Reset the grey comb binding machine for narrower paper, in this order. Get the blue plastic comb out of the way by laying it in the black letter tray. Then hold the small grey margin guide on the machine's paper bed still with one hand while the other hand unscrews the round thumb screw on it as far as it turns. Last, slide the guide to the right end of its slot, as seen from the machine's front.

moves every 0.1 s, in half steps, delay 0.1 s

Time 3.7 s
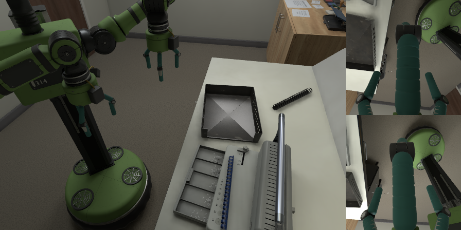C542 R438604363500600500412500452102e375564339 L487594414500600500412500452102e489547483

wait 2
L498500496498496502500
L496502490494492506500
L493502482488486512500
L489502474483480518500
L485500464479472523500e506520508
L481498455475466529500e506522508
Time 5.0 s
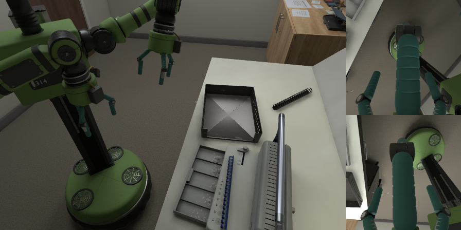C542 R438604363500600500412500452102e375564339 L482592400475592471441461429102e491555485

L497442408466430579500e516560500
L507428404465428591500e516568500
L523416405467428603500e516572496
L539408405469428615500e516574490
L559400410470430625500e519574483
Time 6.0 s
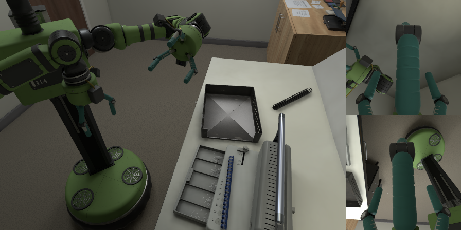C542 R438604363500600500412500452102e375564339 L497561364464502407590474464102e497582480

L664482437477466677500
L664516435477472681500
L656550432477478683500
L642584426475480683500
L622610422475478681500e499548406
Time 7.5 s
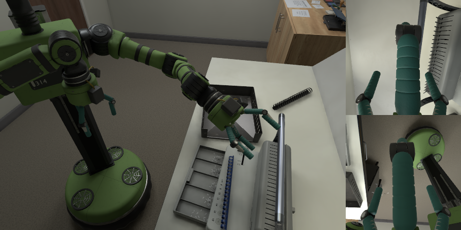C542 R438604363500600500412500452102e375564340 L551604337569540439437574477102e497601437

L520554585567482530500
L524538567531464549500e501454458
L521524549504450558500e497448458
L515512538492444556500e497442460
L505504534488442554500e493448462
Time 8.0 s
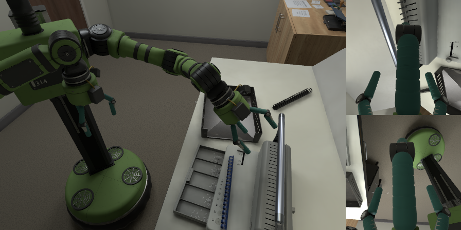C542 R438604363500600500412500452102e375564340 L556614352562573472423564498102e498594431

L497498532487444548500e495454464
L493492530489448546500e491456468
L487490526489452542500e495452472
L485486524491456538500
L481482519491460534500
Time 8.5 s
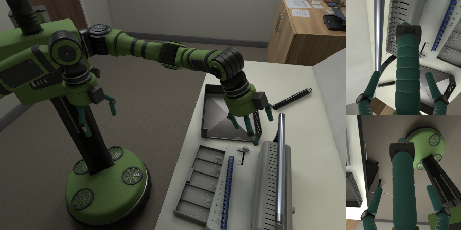C542 R438604363500600500412500452102e375564340 L556614359541590485414533461102e497584424

L481480517493464532500
L482482515493468528500e492464484
L484484514495474524500
L486484514495478520500
L488486510496482516500
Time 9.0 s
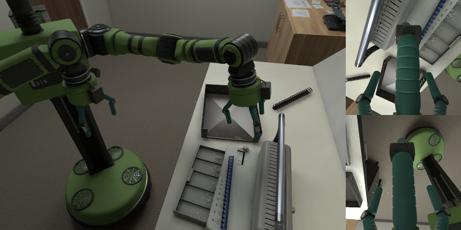C542 R438604363500600500412500452102e375564340 L552610362524596488422512439102e495576420

L490488506496486514500
L492492504498490510500
hold
L498498502500496502500
hold
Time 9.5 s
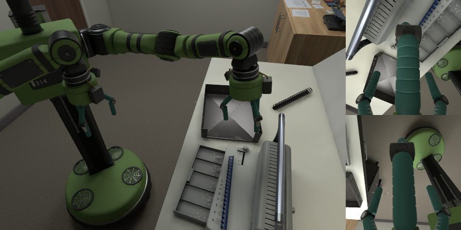C542 R438604363500600500412500452102e375564340 L550608364516598488428504431102e494573419

hold
hold
hold
R500504500 L500504500
R500512500e500512500 L500512500e500510502
R500526500e500526500 L500526500e500522502
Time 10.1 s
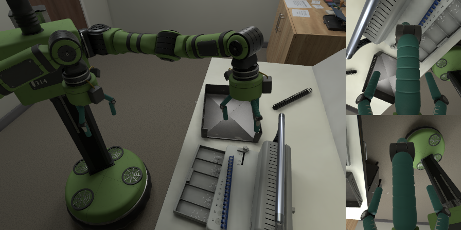C542 R438604363500600500412500452102e375564339 L550608364516598488428503430102e494573419

R500542500e500542500 L500540500e500538500
R500554498e500552500 L500554500e502552502
R500566500e500562498 L500566500e502564504
R500568500e500564498 L500568500e502564504
R500566500e500562498 L500566500e502564502
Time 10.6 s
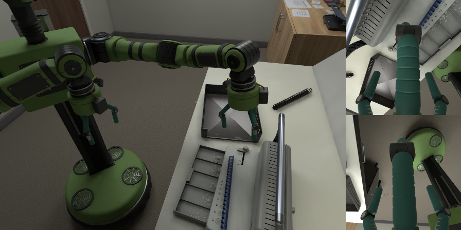C542 R438614363500600500412500452102e375572339 L550618364516598488428504430102e494581419

R500558500e500556500 L500558500e500556500
R500558500e500558500 L500558500e500558500
R500558500e500558500 L500558500e500558500
R500558500e500558500 L500558500e500558500
R500554500e500556500 L500556500e500556498
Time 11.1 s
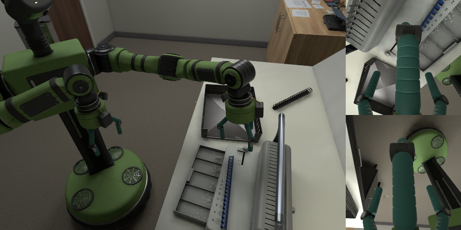C542 R438627363500600500412500452102e374585339 L550630364516598488428503430102e495593420

R500554500e500554500 L500554500e500554498
R500552500e500554500 L500552500e500552500
R500552500e500552500 L498552500e500552500
R500554500e500554500 L500554500e500554500
R500554500e500554500 L500554500e500554500
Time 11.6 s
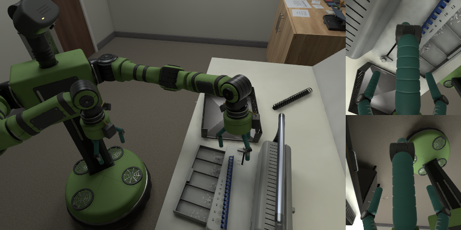C542 R438638363500600500412500452102e375596339 L550642364516598488428503430102e495605420

R500552500e500554500 L500552500e500552500
R500552500e500554500 L500552500e500552500
R500548500e500550500 L500548500e498550498
R500540500e500544502 L500538500e496542496
R500526500e500530502 L500526500e498528496
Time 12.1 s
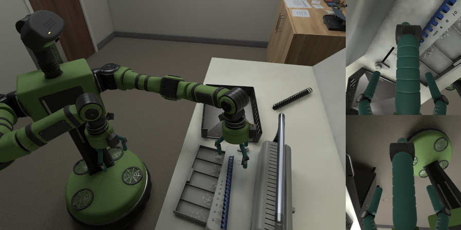C542 R438648363500600500412500452102e375607339 L550652364516598488428504430102e495615420

hold
hold
hold
hold
L500502500
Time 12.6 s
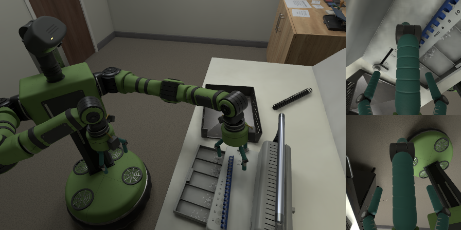C542 R438650363500600500412500452102e375611339 L550654364516598488428503430102e494619419

R500500500
L498502502502500502460
L492506508506500506460
L488512512510502510460
L490532512508502510469
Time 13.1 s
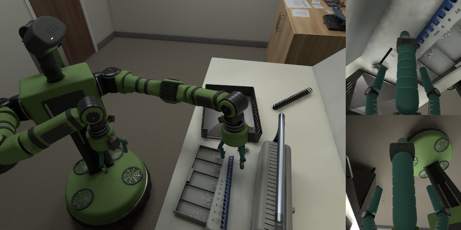C542 R438650363500600500412500452102e375611339 L549655365514598490428503430064e494619419

L494550508
L500558502
L504554500500500502492
L502534498
hold
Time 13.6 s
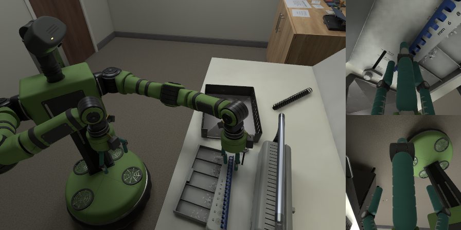C542 R438650363500600500412500452102e375611339 L548664366510599492428502431039e494622418

L496506500
hold
hold
L500500500500500500487
hold
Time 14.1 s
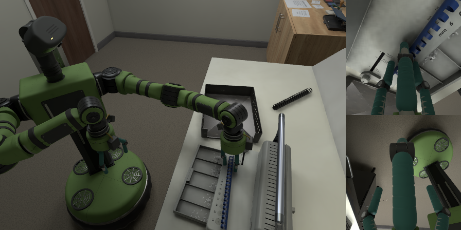C542 R438650363500600500412500452102e375611339 L548665366510599492428502431039e495624419

hold
hold
L500494500
L494466504500500500495
L490434512
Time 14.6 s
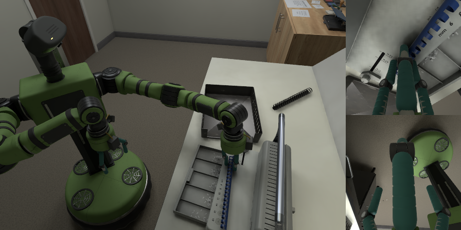C542 R438650363500600500412500452102e375611339 L548665366510599492428502431029e494624419

L491408530
L497406544
L501432540
L501464524
hold
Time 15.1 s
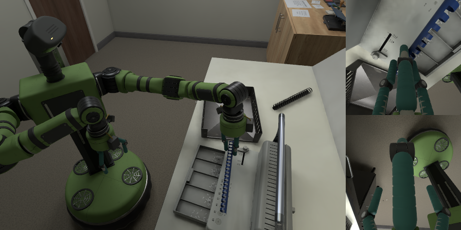C542 R438650363500600500412500452102e375611339 L547649372510599492428502431028e496618423

hold
hold
hold
L507500524
L515502550
L523502589
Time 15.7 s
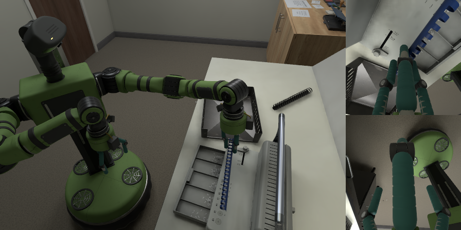C542 R438650363500600500412500452102e375611339 L547649374510599492428502431028e496618424

L529502615500502500500
L530502629
L530502635
L530502635
L532502635500502500500
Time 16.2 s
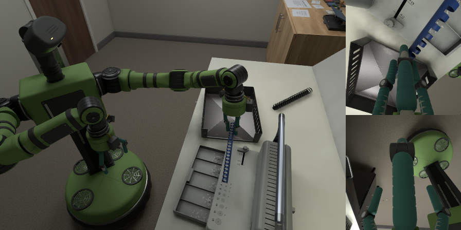C542 R438650363500600500412500452102e375611339 L553649397511599492427503432028e502623443

L532500635
L532502635500504500500
L532500635
L532502635
L534502635
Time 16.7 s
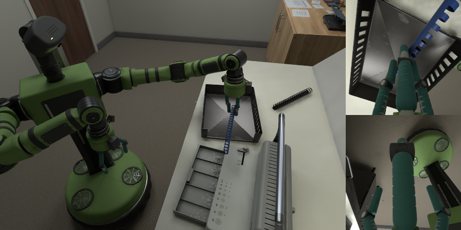C542 R438650363500600500412500452102e375611339 L560649425511599492426502433028e502624463

L534502637502502500500
L532502637
L532502635
L530514629500502500500
L529534619
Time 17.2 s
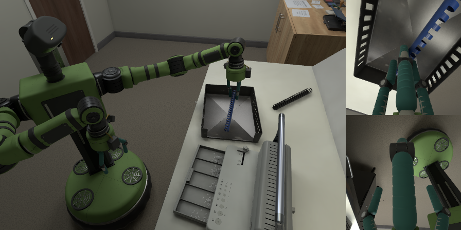C542 R438650363500600500412500452102e375611339 L566650450510599492425502434028e499622473

L521570591
L514598558
L507604528
L504590510
L500568502
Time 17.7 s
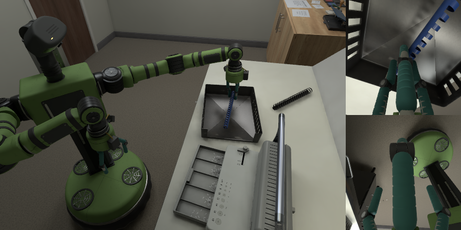C542 R438650363500600500412500452102e375611339 L570665468510599492424502435028e497623480

L498548500
L498528500
L500514500500500500516
hold
hold
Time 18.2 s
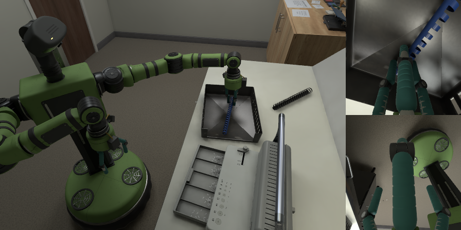C542 R438650363500600500412500452102e375611339 L570673468510599492424502434034e496624484

hold
hold
hold
L500468498500506498500
L500436494502514496500
L501404480504526492500
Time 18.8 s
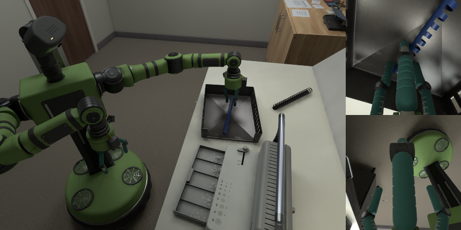C542 R438650363500600500412500452102e375611339 L570672468510599492424503436044e496624483

L501394466506536488500
L502400448506542486500
L502414432508546486500
L501440408508546486500
L501464386508548486460
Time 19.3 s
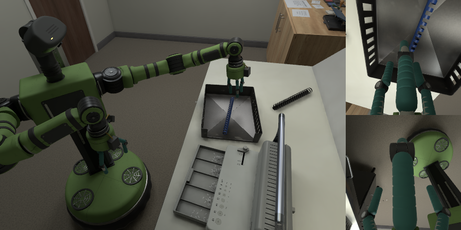C542 R438650363500600500412500452102e375611339 L571653461516598492412511455044e498622479

L500486368508546486460
L502498360508546486460
L502502356506546486472
L500504354506546486500
L500504354506546484500
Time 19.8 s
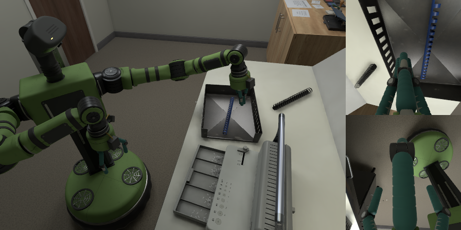C542 R438650363500600500412500452102e375611339 L571649432523597492403522490002e501624467

L500504354506546484500
L500504356506546484500
L502506356506546486500
L500514360506546486500
L500524366506544486500
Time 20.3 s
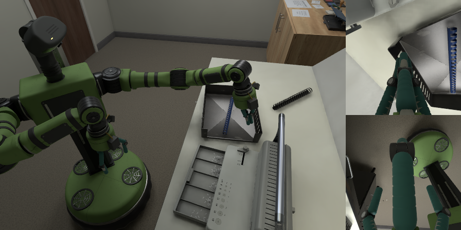C542 R438650363500600500412500452102e375611339 L571650403529595487408532523002e502625449

L501538386506538486500
L501546412504532488500
L502538448502520492500
L501524476
hold
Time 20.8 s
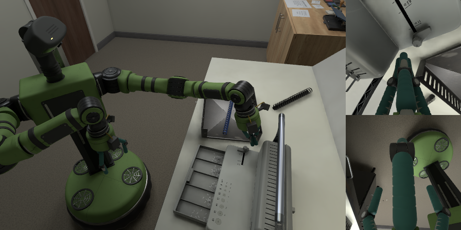C542 R438650363500600500412500452102e375611339 L571658383534593484419537545002e500626434

hold
hold
hold
L502520500e504502504
L502538500
L502546502
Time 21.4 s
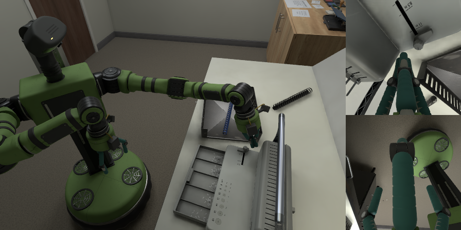C542 R438650363500600500412500452102e375611339 L571659382534593483419538545002e500626434

L500540502
L492524504
L480510505500498502500
L466502511502494504500
L453502517504490506500
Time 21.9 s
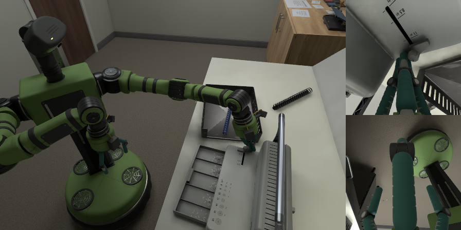C542 R438651363500600500412500452102e375611339 L570665383534592483419538544002e501630438

L439502522506490508500
L429504526508488508500
L427506526508486512500
L423508526508484514500
L427508522508482514500
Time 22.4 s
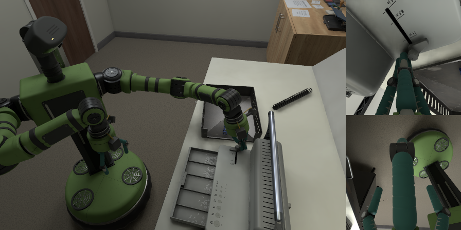C542 R438651363500600500412500452102e375611339 L561665385533594487414535538002e502633445

R502500500500500498496 L436508514506482514500
R512500502504500492500e494494498 L424510514507482518500
R522502507507502482491e490490496 L420510514507482518500
R544504509513504472500e488500492 L432510508506480514500
R560508512515504464492 L430510506505482518500
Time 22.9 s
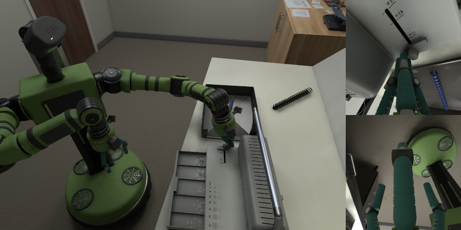C542 R441651364505600502412506452089e374610339 L549665387529595492408530526002e502634450

R568506514519504459500 L430510504506482514500
R570506516519504457492 L428510504504482514500
R570506516521504455500 L420510502506482514500
R570504514521504455492 L422510500504482512500e500502504
R574506512521504455500 L430508496504482508500e502490502
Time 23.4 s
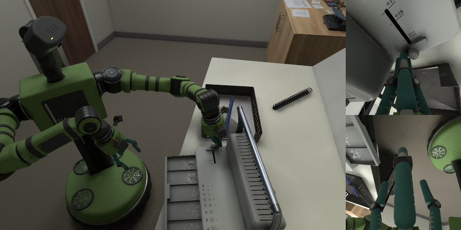C542 R455652367533593515417536458071e372616337 L538665388525597497404525513002e502635451

R572504514519504455492 L422510494504484512500e502486502
R568504514519506455500 L428508492502484506500e502486500
R570504512519506455492 L440508492502486506500e502486500
R572506512521506455500 L452510495
R568502512521504455492 L460510495
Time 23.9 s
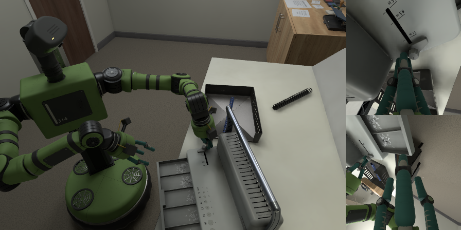C542 R470654370560576525431565467049e371627335 L529665387525597499403525501002e502633452

R566502512521504453500 L482508497504500510500
R568502512519504455492 L506506502
R568504514519506455500 L512492502
R570506514519506455493 L512476502
R570510516521504455500 L504454500500504502500e500480494
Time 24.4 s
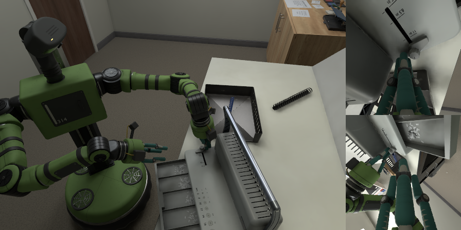C542 R484655372581549532455587480030e371642338 L528665387521598501402521501002e502632451

R570514518519504457500 L494446498498508506500e502466492
R579526522515504468500 L484456492498518514500e500468496
R593538527509504480500 L478474489497526520529e502470496
R595544529 L478490489497528522500
R581542528 L482498491497526518500
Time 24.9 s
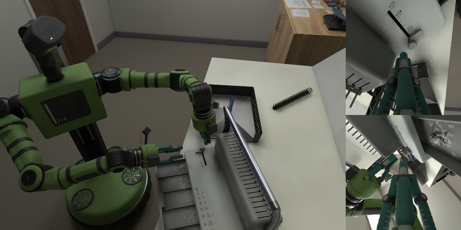C542 R501659376591525534477597491026e378654348 L526656386513599498401513511007e502627450

R551528519 L488498494498516512500
hold
R508506502
hold
hold
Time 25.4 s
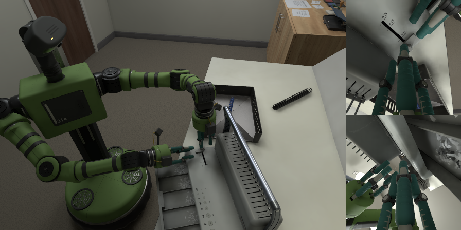C542 R509663379591524534477597492026e387655357 L524656385506600496402507520031e502626449

hold
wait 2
Re500494496
Re502484490
Re501470482
Re501464480
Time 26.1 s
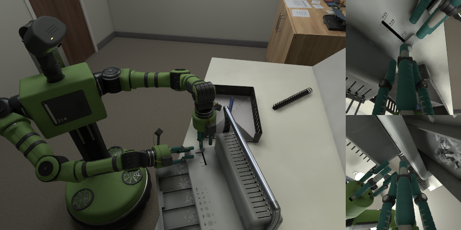C542 R509664379591524534477597492026e387654357 L524656385506600496402507520031e502626449

R504500502e502466486 L500504500
R516504508e514482508 L500516502
R528506513500498500500e527496531 L502526502
R534508515 L502532502
R530508513500498500493 L502530500
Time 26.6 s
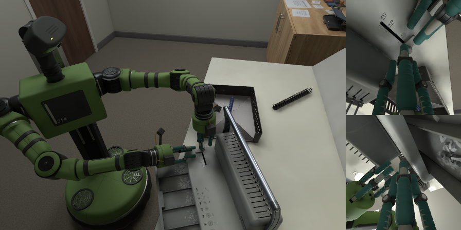C542 R512664380591524534477597492026e389649356 L524658385506600496402507520031e502626450

R518508509 L502526500
R508506504 L500522498
R502504500
L500508500
R500502500
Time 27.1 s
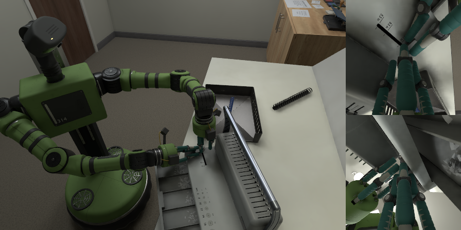C542 R515665382591524535477597491018e393650362 L524663385506600496402507520031e502628451

R500502500500502500492
hold
hold
hold
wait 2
R500500500500500500506 L500500500500500500486
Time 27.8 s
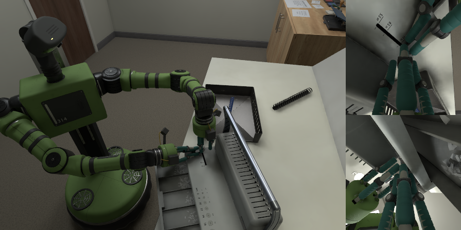C542 R515665382591524534478597491014e393650361 L524663385506600496402507520031e502628451

hold
hold
hold
L502500502500488500500
L502500504498458502500
L502500508496424504507
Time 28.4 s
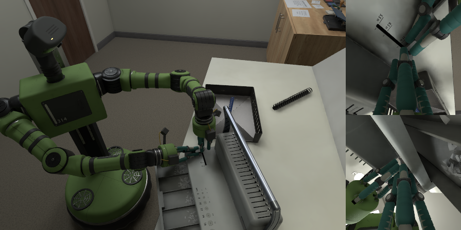C542 R515665382591524534478597491014e393650361 L524663385506600496402507519020e502628451

L500500510494396504500
L498500512492384504500
L496500512492382504500
L496500510492392504500
L496500508494412504500e500498512
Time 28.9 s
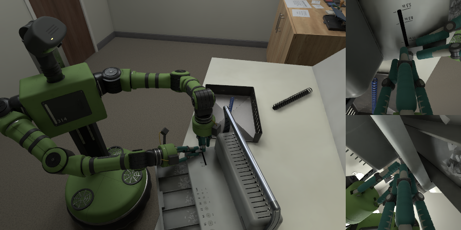C542 R515665382591524534478597491014e393650361 L524664387506600496411504454021e502629452

L496500506496436504500e500496510
L498500504498462502500
L500500502500482500510
hold
L500500500500500500500
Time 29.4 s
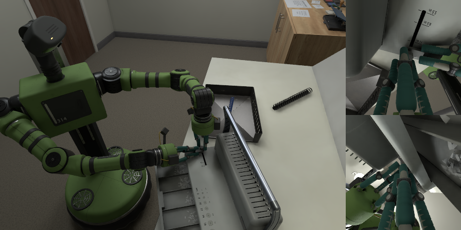C542 R515665382591524534478597491014e393650362 L523664388506600496439501420023e502629454

hold
L500500498500514500500
L502500496502552498500
L504500492506594496500
L506500488508626496500
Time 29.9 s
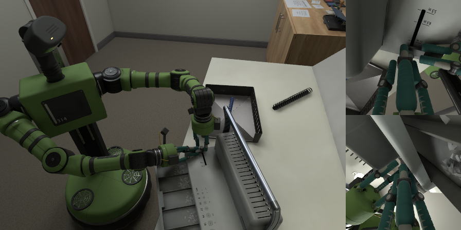C542 R515665382591524534478597491014e393650362 L523664388506600496434501425031e502629454

L504498488508636494500
L504498488508628494500
L500498490506606496500
L500500494504570498500
L500500498502538498486
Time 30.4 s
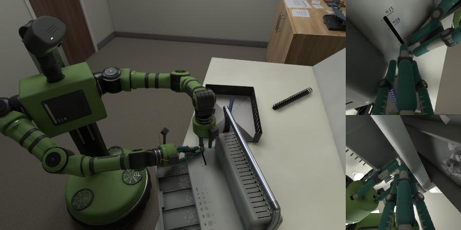C542 R515665382591524534478597491014e393650362 L524663385506600496400506502031e502629451

L500500500500516498500
hold
hold
L502500502500490500500
L502500504498458502500
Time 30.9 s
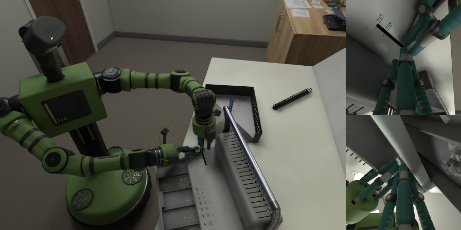C542 R515665382591524534478597491014e393650362 L524663385506600496402507520021e502629451

L502500508496424504506e500498510
L500500510494396504500e500498514
L498502510492384504500e502494514
L496502510494382504500e500500510
L496502508494392504500
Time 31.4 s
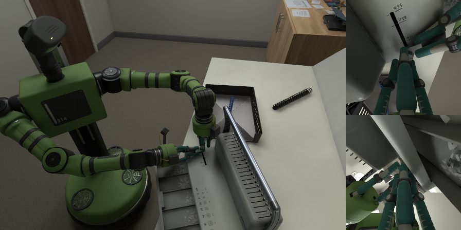C542 R515665382591524534478597491014e393650362 L524663386506600497405505470021e502628452

L494502506494412504500
L496502504494436502500
L496502502496464502500
L496502500498484502510
hold
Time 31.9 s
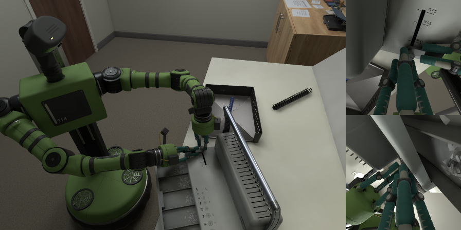C542 R515665382591524534478597491014e393650362 L524663388506600496438501422020e502629454

hold
hold
L500494500500500500500
L500482502
L498466502
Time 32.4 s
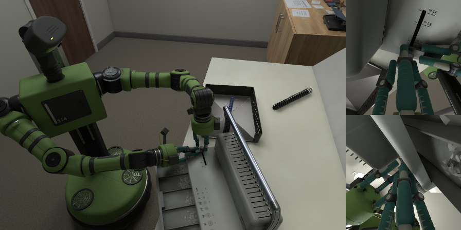C542 R515665382591524534478597491014e393650362 L523663388506600496439500421030e502629454

L498450502
L496440502e502474490
Re502500500 L496438502e500466490
L498448502e500464492
L498466502
